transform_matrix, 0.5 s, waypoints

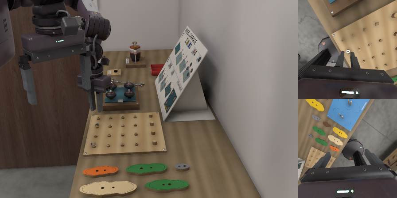R 374 -263 312, 0 0 -100, -74 -68 0, 110. L 346 187 66, 0 1 -100, 91 -41 0, 19. Base. Camera 589 -913 571, -5 92 -39, 100 4 -2
right matrix: 0.677 -0.736 -0.003 0.374 -0.736 -0.677 -0.004 -0.263 0.001 0.004 -1.000 0.312; gripper: 0.110
left matrix: 0.414 0.910 0.002 0.346 0.910 -0.414 0.008 0.187 0.009 -0.002 -1.000 0.066; gripper: 0.019
base: 0.000 0.000 0.000

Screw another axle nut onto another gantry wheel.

right matrix: 0.677 -0.736 -0.002 0.373 -0.736 -0.677 -0.004 -0.261 0.002 0.004 -1.000 0.312
left matrix: 0.274 0.962 -0.001 0.346 0.962 -0.274 -0.002 0.179 -0.002 0.000 -1.000 0.032
